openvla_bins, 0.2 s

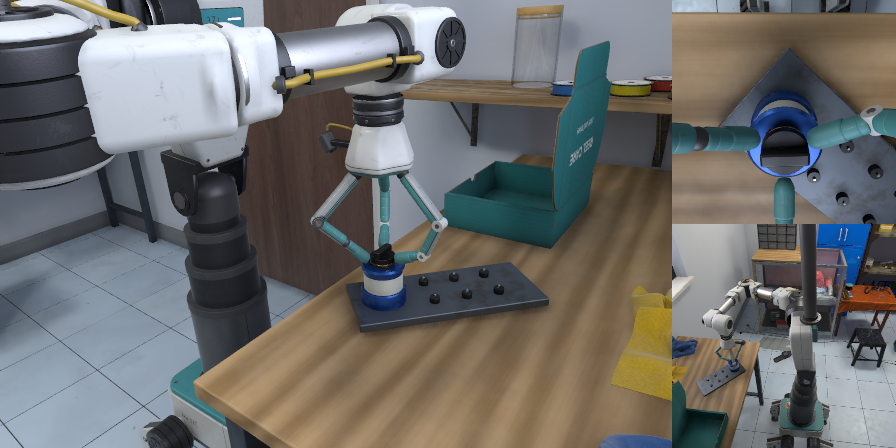R 64 63 656, 6 91 40, 93 -20 31, 38, tips 0 -25 167, 22 12 168, -22 13 167. Camera 379, -6 -92 -39

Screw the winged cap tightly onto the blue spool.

128 128 128 128 128 128 42 128 132 128 124 126 127 131 126 128
